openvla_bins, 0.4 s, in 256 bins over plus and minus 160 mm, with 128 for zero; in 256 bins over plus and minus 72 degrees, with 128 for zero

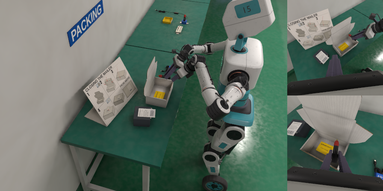R 169 -144 1935, -56 69 46, -4 -57 82, 25. L 182 -99 1579, -40 32 86, 72 -47 51, 0. Base. Camera 1341, 0 -73 -68

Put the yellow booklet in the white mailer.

121 141 126 138 162 132 0 128 128 128 128 128 128 1 128 128 128
